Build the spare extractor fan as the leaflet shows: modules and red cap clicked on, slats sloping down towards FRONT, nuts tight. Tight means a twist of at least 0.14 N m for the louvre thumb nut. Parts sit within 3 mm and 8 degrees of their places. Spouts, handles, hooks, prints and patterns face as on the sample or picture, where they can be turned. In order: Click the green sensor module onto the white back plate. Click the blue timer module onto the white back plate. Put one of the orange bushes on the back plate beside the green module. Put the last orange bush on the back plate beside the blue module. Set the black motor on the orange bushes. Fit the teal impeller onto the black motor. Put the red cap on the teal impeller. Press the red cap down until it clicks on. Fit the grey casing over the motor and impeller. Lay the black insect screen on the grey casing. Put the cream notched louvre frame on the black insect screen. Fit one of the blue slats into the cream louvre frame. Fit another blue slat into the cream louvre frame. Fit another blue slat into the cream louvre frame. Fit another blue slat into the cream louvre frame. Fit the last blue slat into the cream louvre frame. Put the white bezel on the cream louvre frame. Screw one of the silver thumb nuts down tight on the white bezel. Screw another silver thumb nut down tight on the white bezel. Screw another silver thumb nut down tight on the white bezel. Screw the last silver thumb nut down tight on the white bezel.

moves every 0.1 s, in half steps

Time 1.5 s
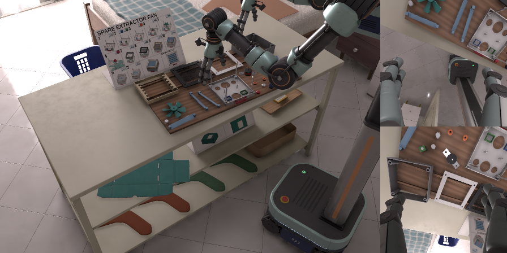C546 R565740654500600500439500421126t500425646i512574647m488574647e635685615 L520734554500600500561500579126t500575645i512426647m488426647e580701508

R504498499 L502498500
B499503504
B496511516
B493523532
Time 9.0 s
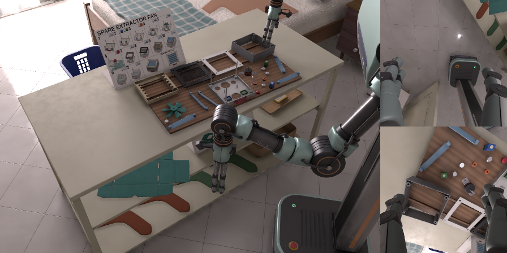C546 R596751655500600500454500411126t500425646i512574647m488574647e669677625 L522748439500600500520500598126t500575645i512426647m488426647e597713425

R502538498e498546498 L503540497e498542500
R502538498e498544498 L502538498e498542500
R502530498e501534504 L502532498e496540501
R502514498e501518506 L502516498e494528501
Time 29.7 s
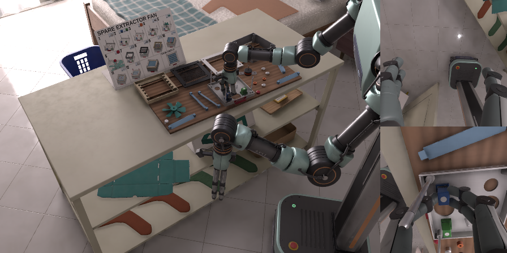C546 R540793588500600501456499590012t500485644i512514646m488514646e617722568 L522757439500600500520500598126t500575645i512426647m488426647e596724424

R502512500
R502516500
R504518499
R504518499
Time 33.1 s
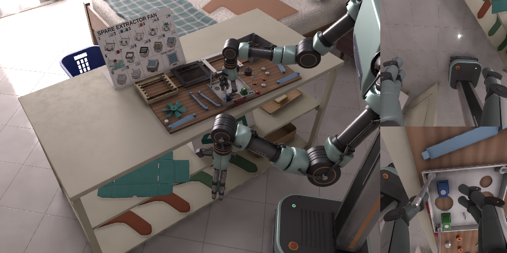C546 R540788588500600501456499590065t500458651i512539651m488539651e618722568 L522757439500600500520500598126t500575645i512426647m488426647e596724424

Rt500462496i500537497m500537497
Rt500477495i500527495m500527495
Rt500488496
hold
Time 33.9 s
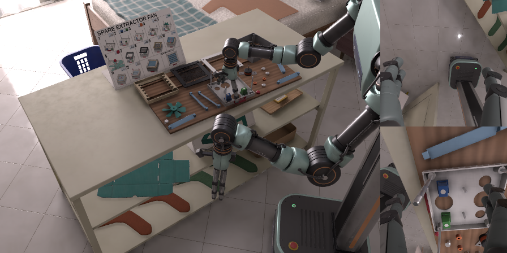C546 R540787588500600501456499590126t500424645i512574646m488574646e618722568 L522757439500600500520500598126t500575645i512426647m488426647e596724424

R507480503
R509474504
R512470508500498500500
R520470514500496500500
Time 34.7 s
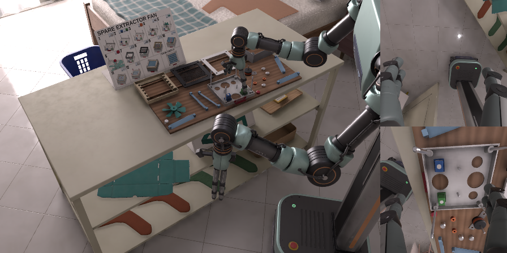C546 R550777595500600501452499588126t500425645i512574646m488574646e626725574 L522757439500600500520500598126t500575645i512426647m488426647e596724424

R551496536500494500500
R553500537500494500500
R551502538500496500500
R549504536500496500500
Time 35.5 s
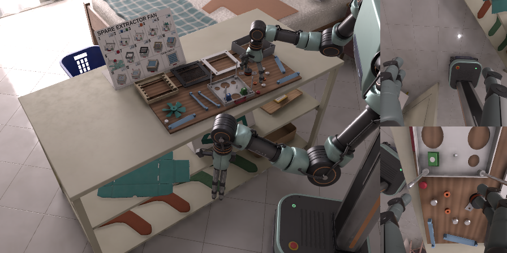C546 R571779611500600501446499584108t500437646i512562647m488562647e648725591 L522757439500600500520500598126t500575645i512426647m488426647e596724424

R551510536500496500500t500507500i500488500m500488500
R549514534500494500500t500505500i500488500m500488500
R549518534500494500500t500505500i500488500m500488500
R546524533500496500500t500506500i500488496m500488496
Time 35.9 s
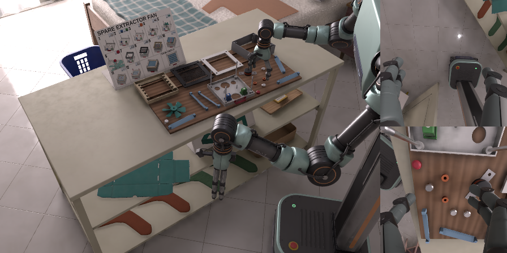C546 R581783619500600501442499582087t500444646i512548646m488548647e658721599 L522757439500600500520500598126t500575645i512426647m488426647e596724425

R541528530500496502500t500507500i500488492m500488492
R534528523500496502500t500509500i500487486m500487486
R529530518500496500500t500509498i500488487m500488487
R519530512500496500500t500510494i500489491m500489491
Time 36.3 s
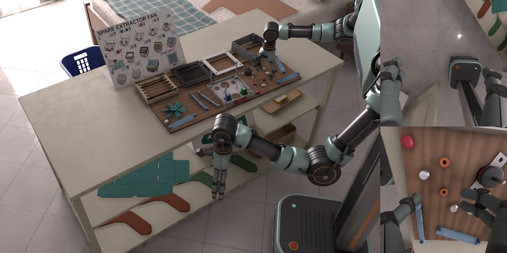C546 R588790624499600501440498580060t500454645i512531632m488531632e664718602 L522757439500600500520500598126t500575645i512426647m488426647e596724425

R514528507t500510491i500490497m500490497
R509524502t500510488i500494499m500494499
R504518501t500511489i500495500m500495500
R502514500t500509492i500495500m500495500
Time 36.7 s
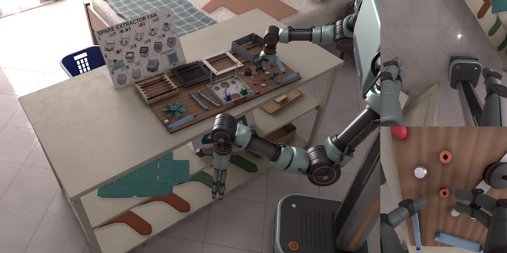C546 R589795625499600501440498580041t500466633i512524631m488524631e664719600 L522757439500600500520500598126t500575645i512426647m488426647e596724425

R502508500t500508496
Rt500506499
Rt500506500
R502498498t500503500
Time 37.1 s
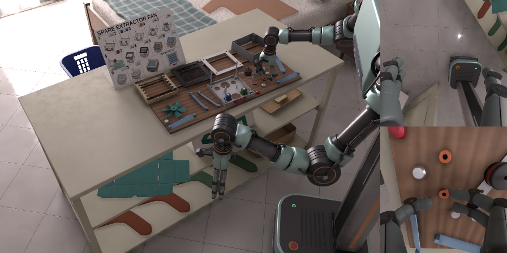C546 R589796625499600501439498580028t500475629i512520631m488520631e664720600 L522757439500600500520500598126t500575645i512426647m488426647e596724425

Rt500504499i500498499m500498499
Rt500499500i500499500m500499500
Rt500502499i500497499m500497499
R502500498t500501500i500499500m500499500
R502506498t500503499i500499499m500499499
R502516498500498500500t500502501i500502501m500502501
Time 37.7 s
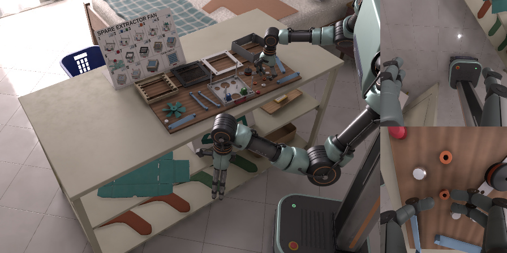C546 R589797625499600501440498580023t500478629i512518630m488518630e664720599 L522757439500600500520500598126t500575645i512426647m488426647e596724425

R502522500
R500522500
R500516498
R502508498
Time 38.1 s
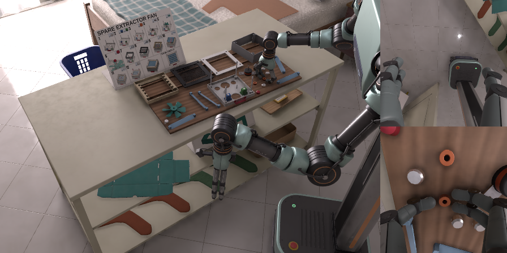C546 R589802625499600501439499579023t500479629i512520631m488520631e662722597 L522757439500600500520500598126t500575645i512426647m488426647e596724425

hold
hold
Rt500504500i500495500m500495500
Rt500505500
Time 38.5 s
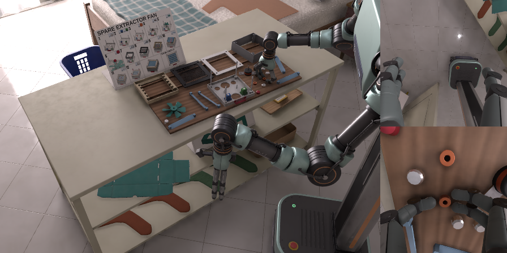C546 R589802625499600501439498579021t500481629i512518631m488518631e662722597 L522757439500600500520500598126t500575645i512426647m488426647e596724425

Ri500495500m500495500
Rt500503500i500495500m500495500
Rt500503500i500495500m500495500
Ri500495500m500495500
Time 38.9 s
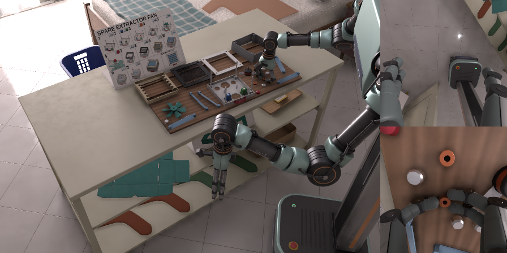C546 R589802625499600501439498579011t500485629i512513631m488513631e662722597 L522757439500600500520500598126t500575645i512426647m488426647e596724425

Rt500503500i500495500m500495500
Rt500499500i500495500m500499500
Ri500499500
Rt500502499i500499499m500498499
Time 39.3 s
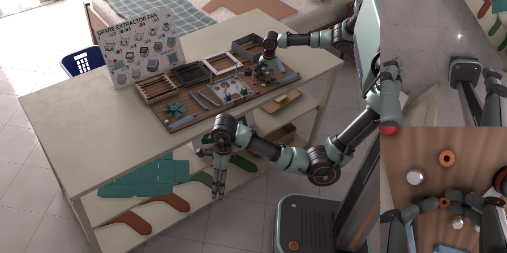C546 R589802625499600501439498579010t500484629i512510631m488511631e662722597 L522757439500600500520500598126t500575645i512426647m488426647e596724425

Rt500504498i500499498m500497498
hold
Ri500497499
hold
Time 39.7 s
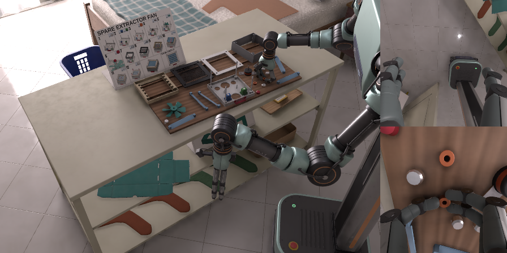C546 R589802625499600501439498579008t500486629i512510630m488511630e662722597 L522757439500600500520500598126t500575645i512426647m488426647e596724425

hold
R500488498500502500500
R495476497500506500500
R482458492500512500500
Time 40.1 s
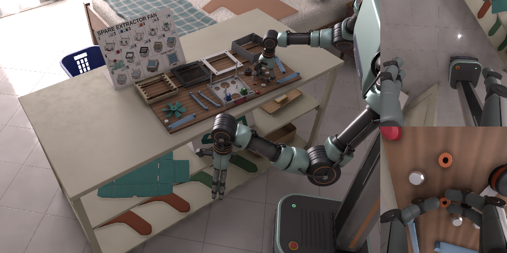C546 R588800625499600501440498580008t500486629i512510631m488511630e662721598 L522757439500600500520500598126t500575645i512426647m488426647e596724425

R466444483500520500500
R445432473500528500500
R433428466500532500500
R420422461500536500500
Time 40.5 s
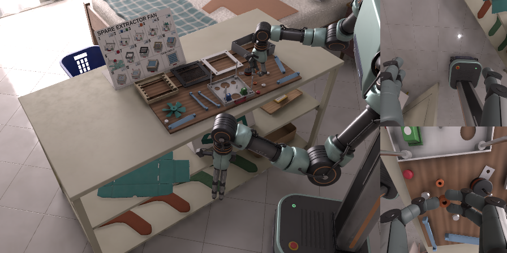C546 R575785619499600502460498592008t500486629i512510631m488511630e654722596 L522757439500600500520500598126t500575645i512426647m488426647e596724425

R417428459500536500500
R410442456500536500500
R410464456500536500500
R431518466500534500500
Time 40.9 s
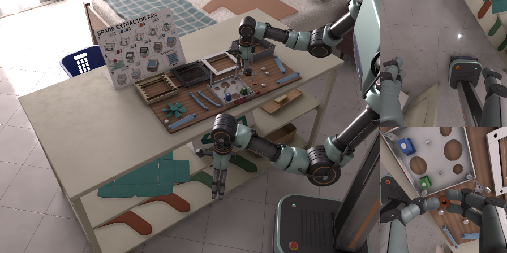C546 R556775610499600502486498599008t500486629i512510631m488511630e635723588 L522757439500600500520500598126t500575645i512426647m488426647e596724425

R458568479500532500500
R483584489500526500500
R500572498500516502500
R504550501500508502500
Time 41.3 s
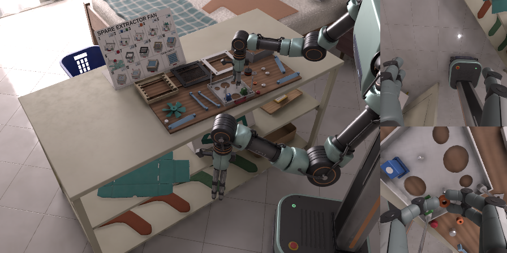C546 R553791608500600501503499600008t500486629i512510631m488511630e628723581 L522757439500600500520500598126t500575645i512426647m488426647e596724424

R504532499
R502514500
hold
hold
hold
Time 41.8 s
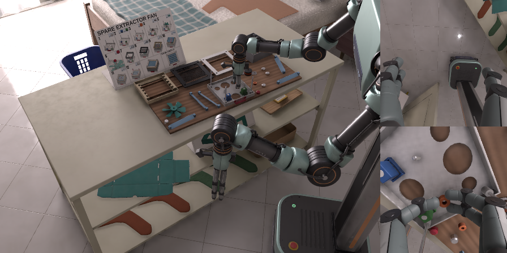C546 R553795608500600501503499600008t500486629i512510631m488511630e627723581 L522757439500600500520500598126t500575645i512426647m488426647e596724424

hold
hold
R502500500
R502504500
R502506500
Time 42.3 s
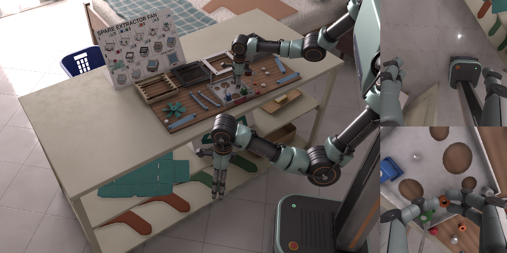C546 R553795608500600501503499600008t500486629i512510631m488511630e627723581 L522757439500600500520500598126t500575645i512426647m488426647e596724424

R502508500
R502508500t500502500i500497498m500497499
R502510500
R502510500
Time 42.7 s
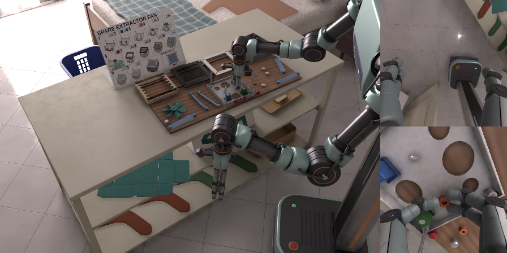C546 R553798608500600501503499600008t500485629i512510631m488511631e626723580 L522757439500600500520500598126t500575645i512426647m488426647e596724424

R502508500
R502508500
R502508500
R502508498
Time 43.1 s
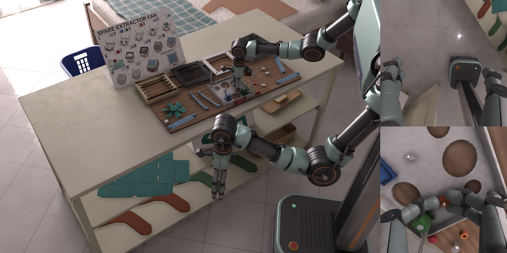C546 R553800608500600501503499600008t500485629i512510631m488511631e626723580 L522757439500600500520500598126t500575645i512426647m488426647e596724424

R502506498
hold
R502498500
hold
Rm500498499
Rt500501500i500499500m500499500
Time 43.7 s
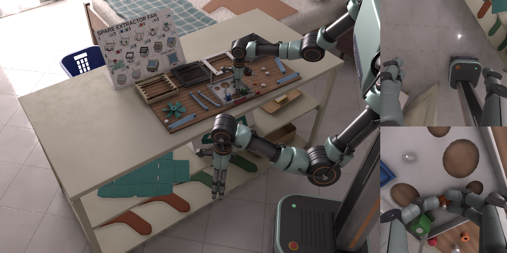C546 R553801608500600501503499600008t500485629i512510631m488511631e625723580 L522757439500600500520500598126t500575645i512426647m488426647e596724424

Rt500499500i500501500m500501500
Rt500498500i500502500m500502500
Rt500496500i500504500m500504500
Rt500495500i500504500m500505500
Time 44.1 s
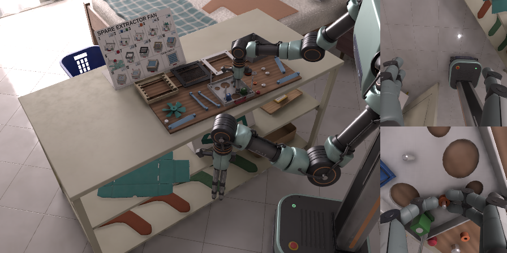C546 R553801608500600501503499600012t500483629i512512631m488513631e625723580 L522757439500600500520500598126t500575645i512426647m488426647e596724424

hold
Rt500497500i500502500m500502500
Rt500498500
Rt500499500
R502496500t500498500i500505500m500503500
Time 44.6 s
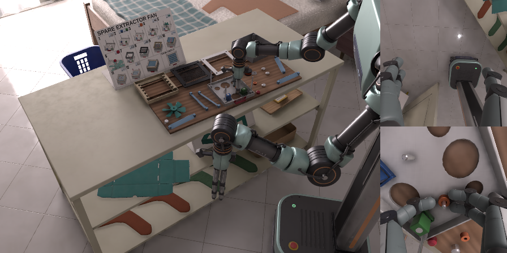C546 R553801608500600501503499600020t500479629i512515631m488516631e625723580 L522757439500600500520500598126t500575645i512426647m488426647e596724424

R502488500m500504500
R502478500t500501500m500503500
R502458500500498500500t500501500
R502440500500494500500
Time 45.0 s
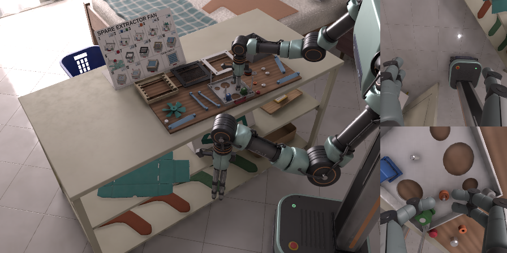C546 R552794608500600501502499600024t500479629i512520631m488519631e627723581 L522757439500600500520500598126t500575645i512426647m488426647e596724424

R504418501500488500500
R511404504500480500500
R533408511500476500500
R560424521500476500500
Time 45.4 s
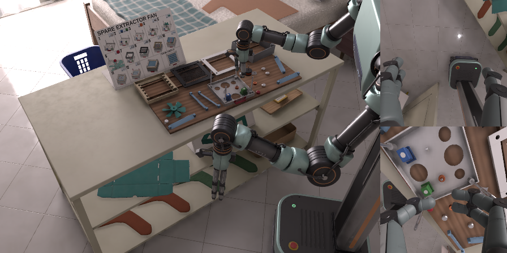C546 R557776610499600502487498599024t500479629i512520631m488519631e632724585 L522757439500600500520500598126t500575645i512426647m488426647e596724424

R583468531500476498500
R593516533500476498500
R580556529500476500500
R554580521500476500500
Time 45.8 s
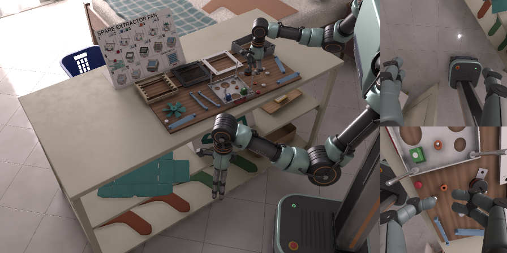C546 R573779615499600502471498596024t500479629i512520631m488519631e651723595 L522756439500600500520500598126t500575645i512426647m488426647e596724424

R528580508500482500500
R513570501500488500500
R504548499500494500500
R502530500
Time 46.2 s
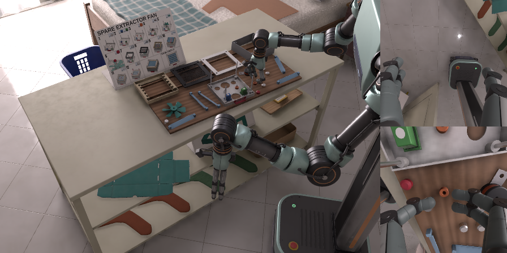C546 R576795617500600501462498592024t500479629i512520631m488519631e652725592 L522757439500600500520500598126t500575645i512426647m488426647e596724425

R502514500
hold
hold
hold
R502502498
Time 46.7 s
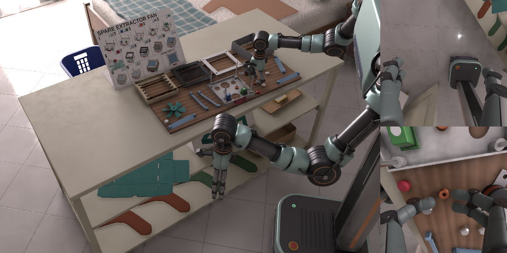C546 R576796617499600502462498592024t500479629i512520631m488519631e652725591 L522757439500600500520500598126t500575645i512426647m488426647e596724425

R502510498
R502518500
R500522500
R502520500
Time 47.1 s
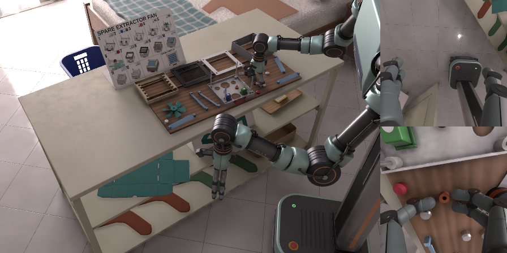C546 R576799617499600502462498593024t500479629i512520631m488519631e651726590 L522757439500600500520500598126t500575645i512426647m488426647e596724425

R502514500
hold
hold
Rt500505500i500496500m500496500
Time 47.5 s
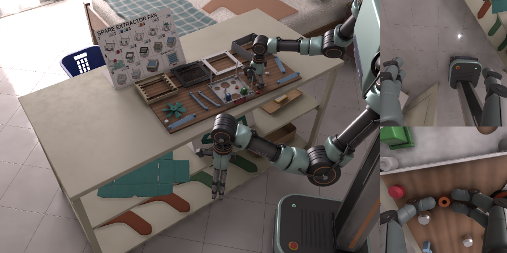C546 R576802617499600502462498592023t500479629i512519631m488519631e650726589 L522757439500600500520500598126t500575645i512426647m488426647e596724425

Ri500495500m500495500
Rt500505500i500495500m500495500
Ri500495500m500495500
Rt500503501i500495500m500495500
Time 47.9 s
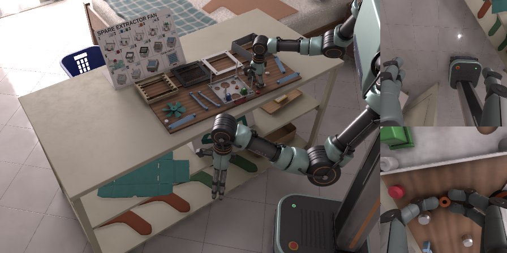C546 R576802617499600502462498592013t500484629i512514631m488514631e650726589 L522757439500600500520500598126t500575645i512426647m488426647e596724425

Rt500503500i500495500m500495500
Rt500503500i500495500m500495500
Rt500499500i500499500m500499500
Rt500501498i500499498m500498498
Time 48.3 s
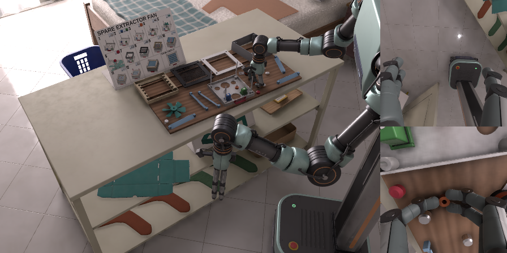C546 R576802617499600502462498592009t500485630i512511631m488511631e650726589 L522757439500600500520500598126t500575645i512426647m488426647e596724425

Rt500503498i500498498
hold
Ri500497499m500497499
hold
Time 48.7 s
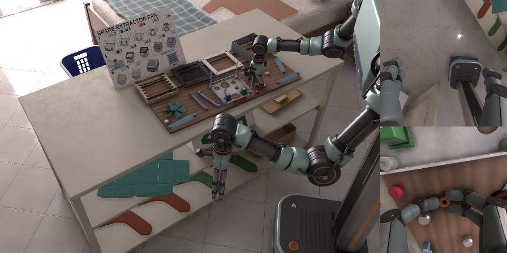C546 R576802617499600502462498592008t500486629i512511630m488511630e650726589 L522757439500600500520500598126t500575645i512426647m488426647e596724425

hold
R502486500
R502470500500498500500
R502448500500494500500
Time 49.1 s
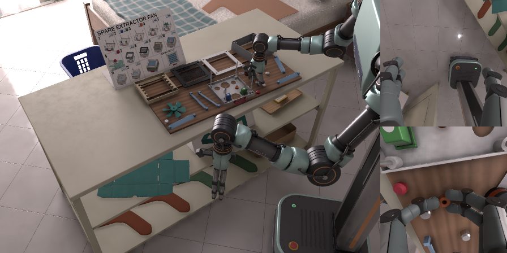C546 R576798617499600502461498592008t500486629i512511631m488510631e651726590 L522757439500600500520500598126t500575645i512426647m488426647e596724425

R500426498500488500500
R493404495500480500500
R479396488500472500500
R445416475500468500500
